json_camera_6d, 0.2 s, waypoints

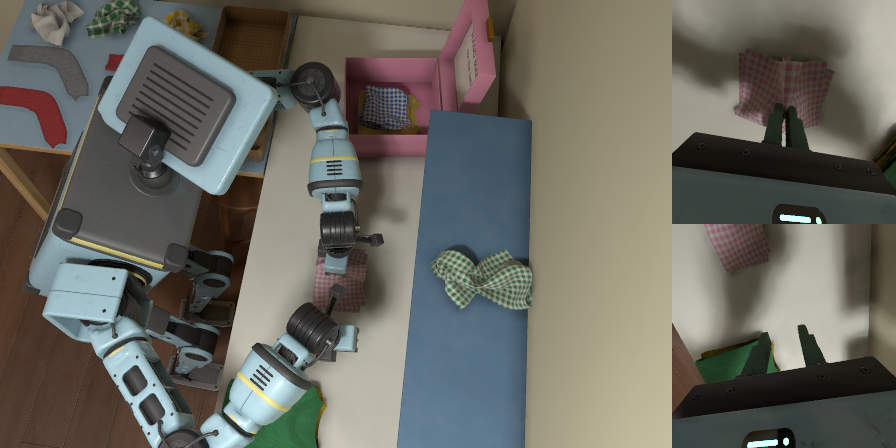R 7 245 1445, 23 29 93, 97 2 -25, 39. L 8 99 1659, 2 43 90, -15 89 -43, 7. Base. Camera 2399, -1 -44 -90
{"right": {"position": [0.007, 0.245, 1.445], "rotation": [0.092, -0.956, 0.277, 0.968, 0.021, -0.250], "gripper": 0.039}, "left": {"position": [0.008, 0.099, 1.659], "rotation": [0.989, 0.125, -0.084, -0.149, 0.892, -0.427], "gripper": 0.007}, "base": [0.000, 0.000, 0.000]}

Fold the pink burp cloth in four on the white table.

{"right": {"position": [0.007, 0.245, 1.445], "rotation": [0.097, -0.955, 0.279, 0.968, 0.026, -0.249], "gripper": 0.039}, "left": {"position": [0.009, 0.088, 1.641], "rotation": [0.988, 0.128, -0.085, -0.152, 0.892, -0.426], "gripper": 0.005}, "base": [0.000, 0.000, 0.000]}
